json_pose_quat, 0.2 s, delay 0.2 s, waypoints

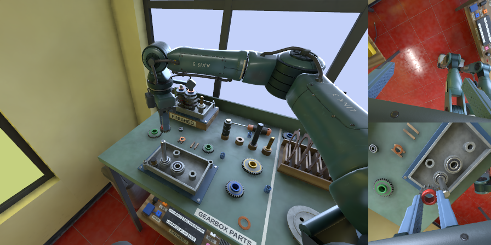R 509 -107 177, 1 0 -100, -100 -3 -1, 23. L 319 367 270, -1 0 -100, 0 -100 0, 110. Base. Head -20 38. Camera 110 -30 492, 74 -27 -61, -34 -94 0
{"right": {"position": [0.509, -0.107, 0.177], "rotation": [0.001, -0.718, 0.696, -0.004], "gripper": 0.023}, "left": {"position": [0.319, 0.367, 0.270], "rotation": [0.000, 1.000, 0.000, -0.003], "gripper": 0.110}, "base": [0.000, 0.000, 0.000], "head": [-0.350, 0.659]}

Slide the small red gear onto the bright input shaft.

{"right": {"position": [0.508, -0.108, 0.177], "rotation": [0.000, -0.719, 0.695, -0.002], "gripper": 0.000}, "left": {"position": [0.319, 0.367, 0.271], "rotation": [0.000, 1.000, 0.000, 0.000]}, "base": [-0.012, -0.012, 0.017]}
